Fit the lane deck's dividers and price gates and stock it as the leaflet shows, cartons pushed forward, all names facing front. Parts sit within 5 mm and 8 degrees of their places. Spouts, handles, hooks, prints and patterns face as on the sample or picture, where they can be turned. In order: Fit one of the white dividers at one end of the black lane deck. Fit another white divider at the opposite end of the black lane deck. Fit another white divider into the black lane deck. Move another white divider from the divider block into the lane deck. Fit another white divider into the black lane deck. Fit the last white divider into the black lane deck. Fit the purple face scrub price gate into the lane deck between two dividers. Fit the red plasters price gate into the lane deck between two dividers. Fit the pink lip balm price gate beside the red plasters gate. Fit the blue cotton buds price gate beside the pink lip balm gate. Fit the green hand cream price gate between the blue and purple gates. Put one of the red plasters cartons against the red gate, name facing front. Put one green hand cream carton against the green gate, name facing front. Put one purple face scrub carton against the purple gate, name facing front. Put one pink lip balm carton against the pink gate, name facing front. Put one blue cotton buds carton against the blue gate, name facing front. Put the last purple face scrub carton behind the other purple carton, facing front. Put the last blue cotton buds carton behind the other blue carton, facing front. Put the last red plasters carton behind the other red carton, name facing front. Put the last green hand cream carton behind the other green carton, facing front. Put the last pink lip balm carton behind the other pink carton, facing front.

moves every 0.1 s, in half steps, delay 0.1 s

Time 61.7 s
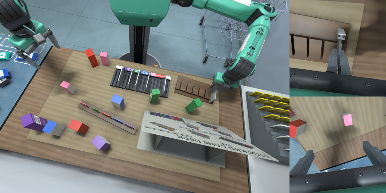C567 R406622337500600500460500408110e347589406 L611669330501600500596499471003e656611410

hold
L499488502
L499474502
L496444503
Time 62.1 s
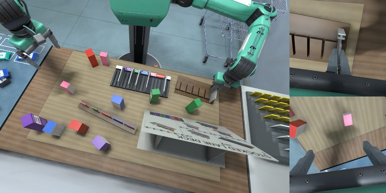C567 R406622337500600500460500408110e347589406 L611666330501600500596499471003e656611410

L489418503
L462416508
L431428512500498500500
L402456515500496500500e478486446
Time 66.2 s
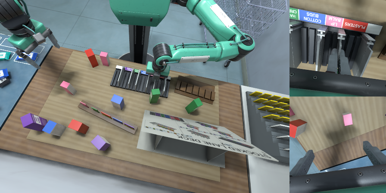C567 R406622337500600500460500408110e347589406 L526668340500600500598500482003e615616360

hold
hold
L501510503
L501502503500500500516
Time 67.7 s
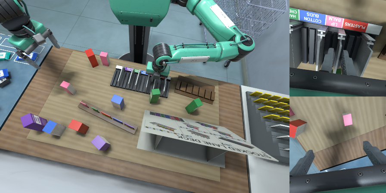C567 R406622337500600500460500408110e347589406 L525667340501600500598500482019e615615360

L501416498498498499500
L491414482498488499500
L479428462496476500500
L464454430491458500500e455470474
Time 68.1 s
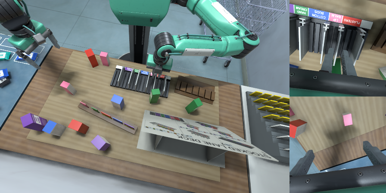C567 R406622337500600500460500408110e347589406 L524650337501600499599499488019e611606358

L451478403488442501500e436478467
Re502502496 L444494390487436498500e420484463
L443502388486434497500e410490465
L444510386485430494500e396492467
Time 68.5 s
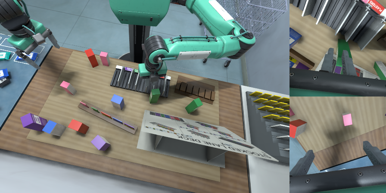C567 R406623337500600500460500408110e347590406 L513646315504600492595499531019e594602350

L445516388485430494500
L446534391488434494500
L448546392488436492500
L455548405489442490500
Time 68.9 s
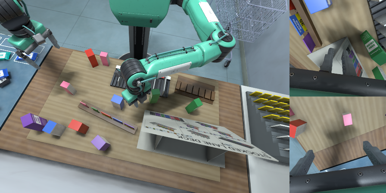C567 R406622337500600500460500408110e347590406 L501651291515598488568498574019e568603345

L461542422491450491500
L476530450494466495500
L490514475495484497500
L500504491e474500502
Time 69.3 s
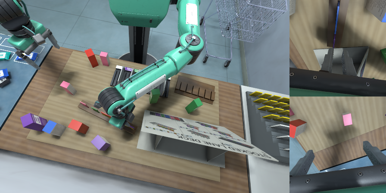C567 R405623337500600500460500408110e347590406 L494659276524597491541499591019e548606346

Le487496503
L504500502499500502500
hold
L502500501
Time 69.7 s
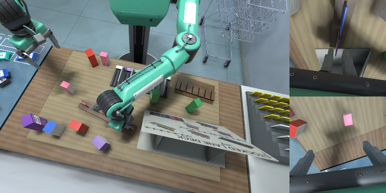C567 R406622337500600500460500408110e347589406 L494659275524597490540500592019e547606346

L504510500
L504522500
L504532500
L502530501
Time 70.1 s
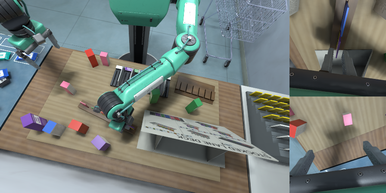C567 R406622337500600500460500408110e347589406 L494663274524597490540500592019e547608346

L502516501
L503504504
hold
L503498504500500500481
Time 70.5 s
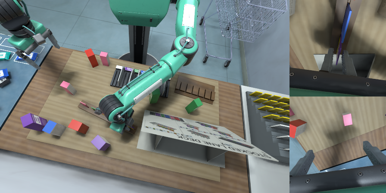C567 R406622337500600500460500408110e347589406 L494667274524597490540500592019e547610346

hold
hold
hold
hold
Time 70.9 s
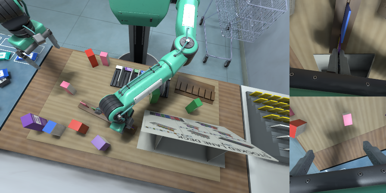C567 R406622337500600500460500408110e347589406 L494667274524597490540500592001e547610346

hold
L501488503
L501472503
L504442502
L504418502
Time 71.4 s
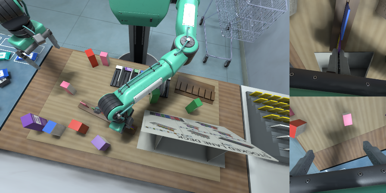C567 R406622337500600500460500408110e347589406 L494661274524597490540500592001e547607346

L503414504e491456504
L503428508500504500500e494460504
L502458521500518500500e519478498
L501482537500538500500e547494495
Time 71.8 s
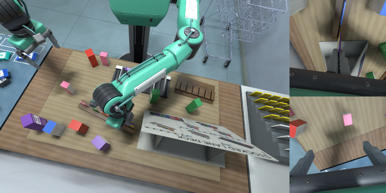C567 R405623337500600500460500408110e347589406 L494646276523597488545500589001e549599346

L498492560500564500500e573494495
L496498581500584500500
L495496594500596500500
L493498597502598501500e579504504
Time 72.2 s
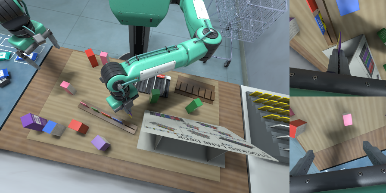C567 R406622337500600500460500408110e347589406 L492645292513596476587500549001e568598345

L491500597503598499500e566504507
L490500598503600499500e559510508
L491498601502600501500e558512510
L492498604502602501500e549510509
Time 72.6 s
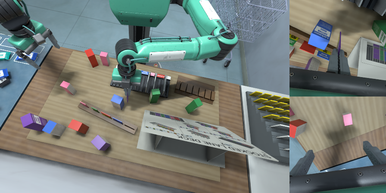C567 R406622337500600500460500408110e347589406 L490645313494596474597499476001e583599347

L492500604503602499500
L492500604503602499500
L493500605502600501500
L493498605502598501500
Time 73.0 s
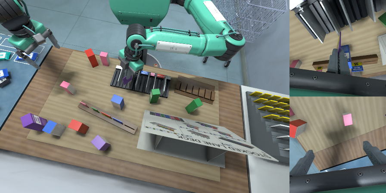C567 R406622337500600500460500408110e347589406 L488646335479597486554499416001e591603349

L495498601500596500500e508514502
L496500595500590500500e500510500
L498500573502570501500
L500504552503548499500
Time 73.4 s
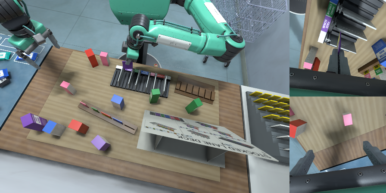C567 R406622337500600500460500408110e347590406 L486646354475597501492499400001e591605349

L500520527503524499500
L501536512500508500500
L503536504
L502524501
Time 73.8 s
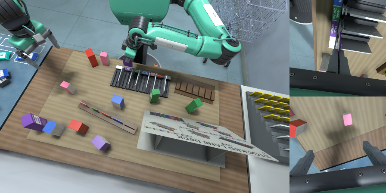C567 R406622337500600500460500408110e347589406 L486652358475597505481500402001e591609349

L502510501
hold
hold
L504504502
L504510500
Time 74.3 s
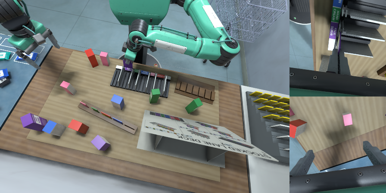C567 R406622337500600500460500408110e347589406 L486653357475597505481500402001e591611349

L503512499
L502512501
L501514503
L501520503
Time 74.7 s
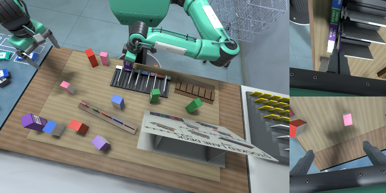C567 R406622337500600500460500408110e347589406 L486657357475597505481500402001e591612349

L502532501
L502540501499500502500
L504534502
L503524504
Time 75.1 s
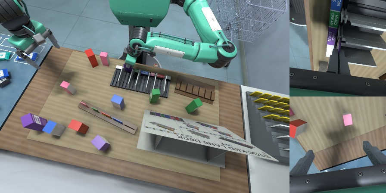C567 R406622337500600500460500408110e347590406 L486664357475597505481500402001e592617350

L501512503
hold
hold
L502500501500500500516
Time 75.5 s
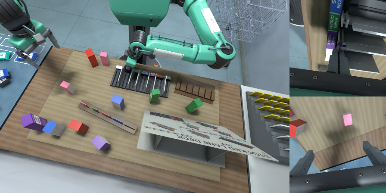C567 R406622337500600500460500408110e347589406 L486666357475597504481500402001e592618350

hold
hold
hold
hold
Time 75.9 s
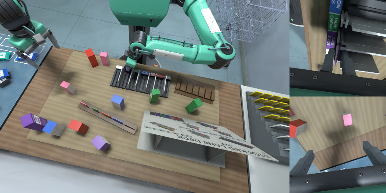C567 R406622337500600500460500408110e347590406 L486667357475597505481500402017e592618350

hold
hold
hold
hold
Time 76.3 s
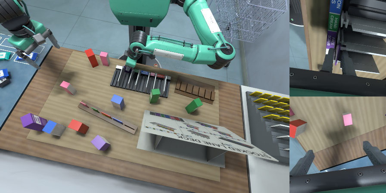C567 R406622337500600500460500408110e347589406 L486667357475597505481500402017e592618350

hold
L502486501
L502468501
L502446501
